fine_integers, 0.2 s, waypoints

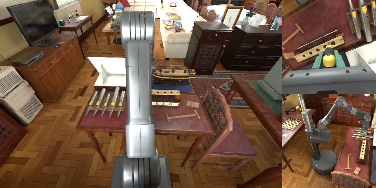R 654 -42 288, -1 0 -100, 39 92 0, 31. Base. Head 0 43. Camera -85 -1 796, 73 0 -68, 0 -100 0
65358,-4198,28796,-6160,-30739,58,3141,0,0,0,2,7513

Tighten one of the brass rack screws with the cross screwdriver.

67856,1802,31296,-4807,-31056,30,2291,-32,32,1,-42,7513
